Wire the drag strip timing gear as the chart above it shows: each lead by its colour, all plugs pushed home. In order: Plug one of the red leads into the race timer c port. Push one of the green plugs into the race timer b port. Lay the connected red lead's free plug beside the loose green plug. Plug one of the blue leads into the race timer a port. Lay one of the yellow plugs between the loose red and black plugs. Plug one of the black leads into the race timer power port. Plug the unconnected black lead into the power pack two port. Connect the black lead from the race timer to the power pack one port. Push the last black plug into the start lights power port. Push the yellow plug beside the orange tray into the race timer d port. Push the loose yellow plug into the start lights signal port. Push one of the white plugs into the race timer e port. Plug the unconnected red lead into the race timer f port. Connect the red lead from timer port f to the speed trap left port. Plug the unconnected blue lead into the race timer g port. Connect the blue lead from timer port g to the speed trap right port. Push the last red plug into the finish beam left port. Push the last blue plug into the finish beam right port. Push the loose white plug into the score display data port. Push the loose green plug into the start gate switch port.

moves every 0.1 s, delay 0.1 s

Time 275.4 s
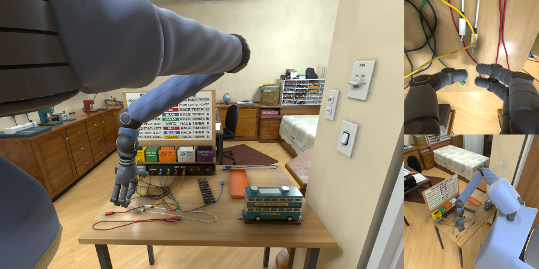C519 R416628417487599501487500401014t500481658i515517660m485517660e520486417

R515513497
R521506498
R524501498
R525500498
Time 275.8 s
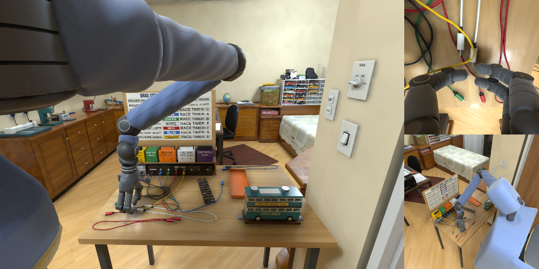C519 R422634416492600501487500401014t500481658i515517660m485517660e521492417

R525499499e531507480
R526499500e534514476
R526499500e530510477
R526499501
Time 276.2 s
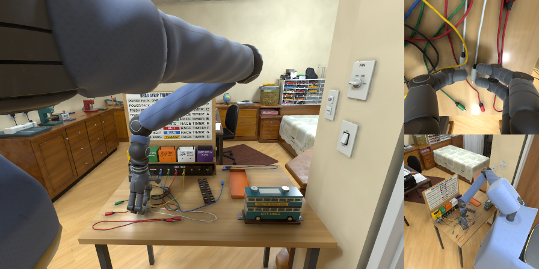C519 R433634416492600501487500401014t500481658i515517660m485517660e533494408

R525498503
R525498504
R525498504
R523497504
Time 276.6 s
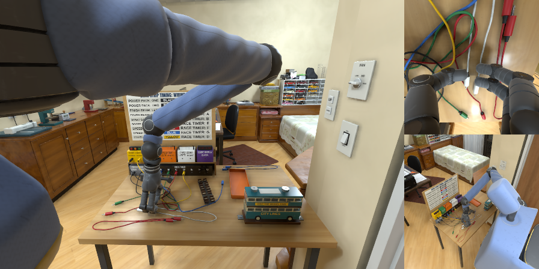C519 R444634417492600501487500401014t500481658i515517660m485517660e543494400

R510490501500500503500
R494482497501500506500
R482480495501500508500e514495487
R473482494501500510500e511497490
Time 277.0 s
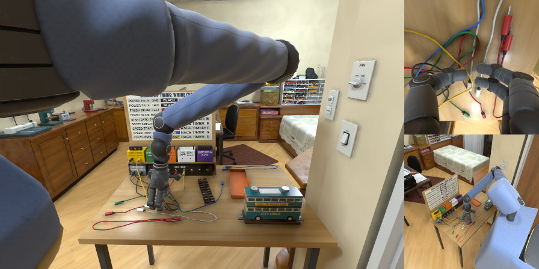C519 R449631418488599502487500401014t500481658i515517660m485517660e551493392

R463486494501500512500
R458488494502500513500
R462490495502500512500
R473493496501500509500
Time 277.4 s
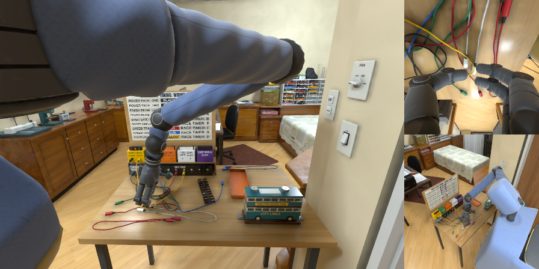C519 R435624416473596504487500401014t500481658i515517660m485517660e553494390

R485496497
R494498498500500503500
hold
hold
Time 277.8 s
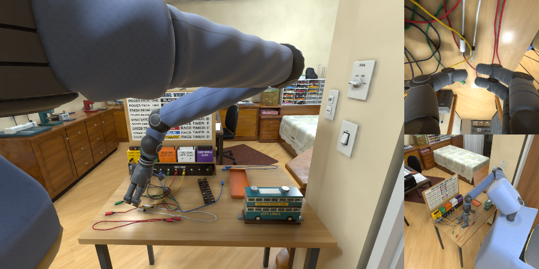C519 R427623415465594505487500401014t500481658i515517660m485517660e554496389

hold
hold
hold
R493502500500500495500
R487505500499500491500
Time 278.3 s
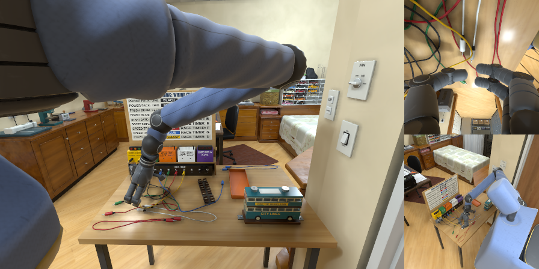C519 R427623415464593505487500401014t500481658i515517660m485517660e554497389

R481508502499499487500e453500542
R480511502499499485500e447508543
R483514501499500486500e450512537
R490518499499500489500e460511527
